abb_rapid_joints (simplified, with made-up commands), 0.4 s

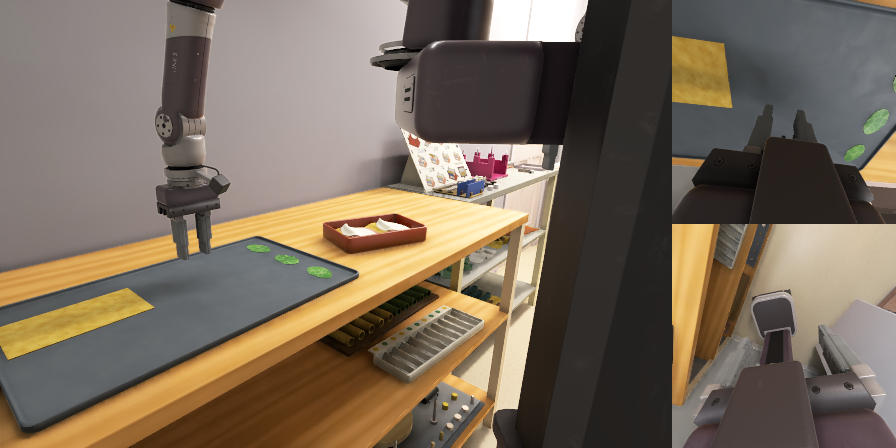R joints -11 15 35 120 0 10 10, 321 -138 1098, 0 0 -100, 0 -100 0, 94. L joints 64 68 10 87 2 16 -18, 243 562 936, 1 -1 -100, 74 -67 1, 32. Torso joints 928. Base. Camera -437 267 1195, 96 5 -29, 5 -100 2
T_ROB_R: MoveAbsJ [-10.6,14.5,34.8,120.4,0.4,10.2,10.2], v10, fine, tool0;
T_ROB_R: g_MoveTo 94.0;
T_ROB_L: MoveAbsJ [64.2,67.5,10.0,86.9,2.0,15.8,-18.1], v10, fine, tool0;
T_ROB_L: g_MoveTo 31.9;
Set_torso [927.8];
Set_base [0.0,0.0,0.0];

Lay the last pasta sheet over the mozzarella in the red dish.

T_ROB_R: MoveAbsJ [-10.6,14.6,34.8,120.4,0.3,10.3,10.3], v10, fine, tool0;
T_ROB_L: MoveAbsJ [75.1,78.1,5.4,71.9,0.0,24.9,-24.1], v300, fine, tool0;
